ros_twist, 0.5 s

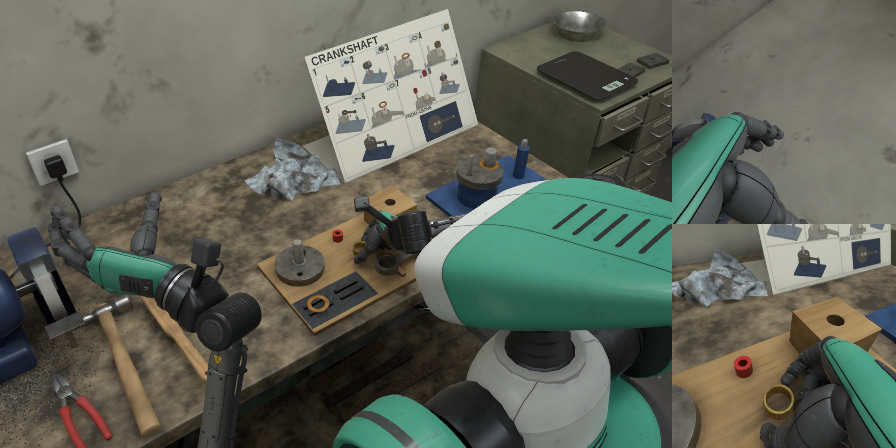R 558 -162 27, 43 32 -84, 60 -80 0, 29, tips 15 16 125, 15 77 125, 6 43 74, -10 40 66, -22 39 60. L 506 304 423, 94 -31 17, -29 -95 -11, 96, tips 15 12 123, 21 -106 124, 4 -106 125, -13 -107 122, -28 -104 102. Base. Camera -171 461 938, 60 -46 -66, -63 -77 -3

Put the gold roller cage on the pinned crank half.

right_twist: {linear: {x: 0.000, y: 0.000, z: 0.000}, angular: {x: 0.00, y: 0.00, z: 0.00}}
right_gripper: {position: 0.014}
right_thumb: {thumb_x: 0.002, thumb_y: 0.018, thumb_z: 0.000}
right_index: {index_x: 0.001, index_y: -0.020, index_z: 0.000}
right_middle: {middle_x: 0.000, middle_y: 0.000, middle_z: 0.000}
right_ring: {ring_x: 0.000, ring_y: 0.000, ring_z: 0.000}
right_little: {little_x: 0.000, little_y: 0.000, little_z: 0.000}
left_twist: {linear: {x: 0.000, y: 0.000, z: 0.000}, angular: {x: 0.00, y: 0.00, z: 0.00}}
left_gripper: {position: 0.096}
left_thumb: {thumb_x: 0.000, thumb_y: 0.000, thumb_z: 0.000}
left_index: {index_x: 0.000, index_y: 0.000, index_z: 0.000}
left_middle: {middle_x: 0.000, middle_y: 0.000, middle_z: 0.000}
left_ring: {ring_x: 0.000, ring_y: 0.000, ring_z: 0.000}
left_little: {little_x: 0.000, little_y: 0.000, little_z: 0.000}
cmd_vel: {linear: {x: 0.000, y: 0.000}, angular: {z: 0.000}}
